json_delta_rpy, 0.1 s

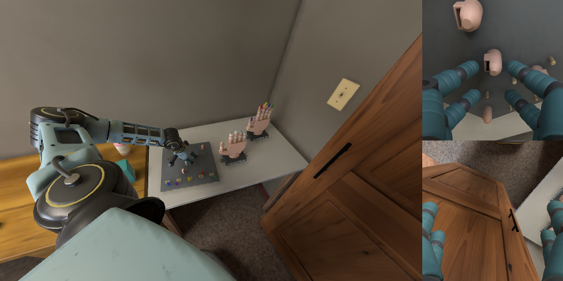R 398 -188 605, 0 0 -100, 0 100 0, 112, tips 19 -66 131, 19 66 131, -19 66 131, -19 -66 131. L 395 436 44, 32 4 -95, -12 99 0, 28, tips 19 22 131, 19 -22 131, -19 -22 131, -19 22 131. Base. Head 39 46. Camera 115 52 651, 54 44 -71, 63 -78 0

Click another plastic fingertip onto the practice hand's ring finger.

{}
